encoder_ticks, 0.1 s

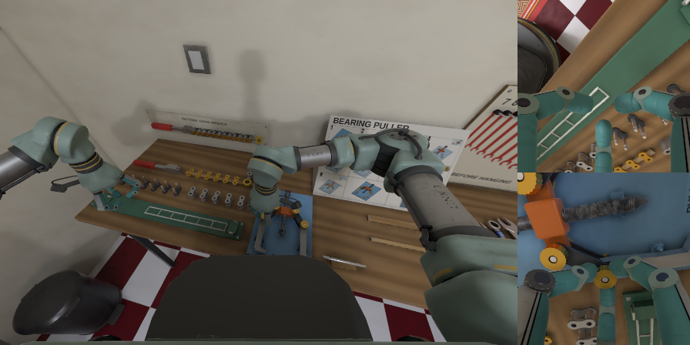R joints 86 17 -97 113 -129 101 118, 411 -17 49, 0 0 -100, -61 79 0, 18, tips 0 -16 145, 17 5 146, -12 12 146. L joints 67 72 -63 106 -136 119 52, 440 438 100, 0 0 -100, 49 87 0, 24, tips 0 21 133, 17 -10 133, -17 -10 133. Torso joints 327. Base. Head 0 46. Camera 121 2 563, 69 0 -73, 0 -100 0
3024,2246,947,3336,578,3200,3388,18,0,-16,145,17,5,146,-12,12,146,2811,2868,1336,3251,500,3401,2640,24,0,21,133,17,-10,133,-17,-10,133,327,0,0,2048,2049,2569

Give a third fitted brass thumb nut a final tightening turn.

3014,2247,962,3337,565,3221,3473,15,0,7,131,-20,-3,122,14,-14,123,2811,2868,1336,3251,500,3401,2640,24,0,20,133,18,-10,133,-17,-10,133,327,0,0,2048,2049,2569
